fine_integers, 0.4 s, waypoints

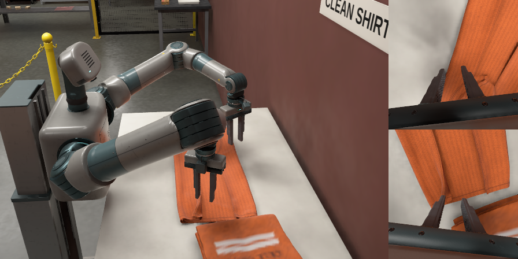R 456 -106 891, 0 0 -100, 90 -44 0, 40. L 624 243 902, 4 1 -100, -89 -46 -4, 41. Base. Camera 337 -1161 1733, 7 87 -48, 100 -8 -1
45589,-10603,89133,26640,16624,-20,4035,62399,24338,90229,-26520,16186,-462,4063,0,0,0

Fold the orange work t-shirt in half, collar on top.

41570,-10453,88753,29778,9882,-21,4035,62479,9480,90316,-29945,9549,-62,4063,7,-9,-1
